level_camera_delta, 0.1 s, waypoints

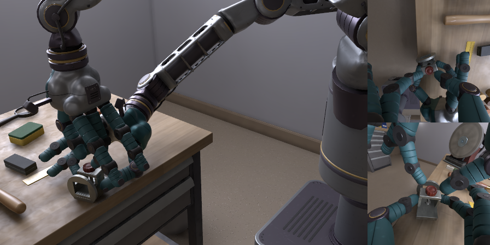R -264 585 812, -42 34 -84, -90 -20 38, 56, tips 0 -44 223, 37 125 232, 0 40 225, -37 125 232. L -262 511 811, 1 100 0, -75 1 67, 33, tips 0 32 232, 37 -164 207, 0 -29 235, -37 -164 207. Camera 1423, -2 47 88, 100 5 0

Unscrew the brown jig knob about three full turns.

R500500501500499500486t500509497i500500500m500484494r500500500 L501510500500501500501t500501500i500500500m500500500r500500500
